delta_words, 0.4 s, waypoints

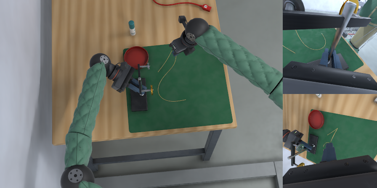R 46 1528 768, -36 93 4, 81 29 52, 0. L -96 1624 646, 80 45 -39, -44 0 -90, 12. Camera 1688, -6 93 36, 100 6 0

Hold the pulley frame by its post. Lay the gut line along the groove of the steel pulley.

R right 76 down 87 away 22 tipnear 5 cw 20 tipright 15 open 1 L right 0 tipaway 0 close 12
